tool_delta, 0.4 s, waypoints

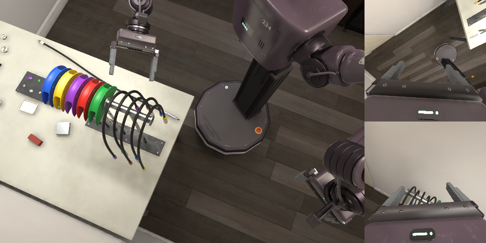R -148 818 387, -13 32 -94, -92 -38 0, 110. L 345 806 32, 0 100 0, -54 0 84, 110. Base. Camera 2220, 0 96 28, 100 0 0

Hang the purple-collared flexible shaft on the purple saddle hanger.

R453535463476492550500 L500500501500500500500 B500500500
